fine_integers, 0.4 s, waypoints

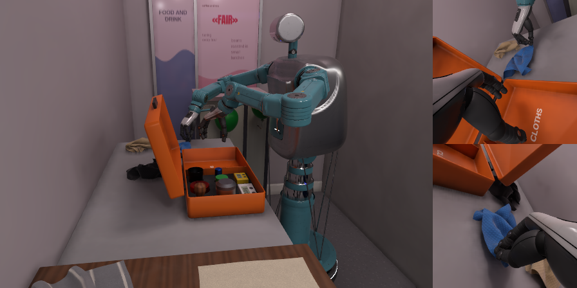R 541 -127 860, 0 0 -100, 74 67 0, 0, tips 14 44 123, 22 48 125, 3 49 124. L 453 167 955, 0 -1 -100, -79 62 -1, 74, tips 15 -2 124, 21 -92 125, 4 -91 125. Base. Camera 620 1407 1340, -13 -94 -31, -99 14 0
54094,-12691,85989,12798,28650,42,0,1372,4370,12333,2170,4761,12467,349,4899,12407,45345,16711,95529,-13732,28254,-116,7448,1487,-210,12424,2140,-9168,12543,403,-9147,12523,0,0,0

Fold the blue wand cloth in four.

53353,-13627,87106,12794,28674,25,0,1883,7207,10850,1813,2819,11391,496,4003,11891,45346,16707,95518,-13733,28252,-108,7451,1500,-224,12419,2136,-9257,12539,410,-9203,12521,0,28,0
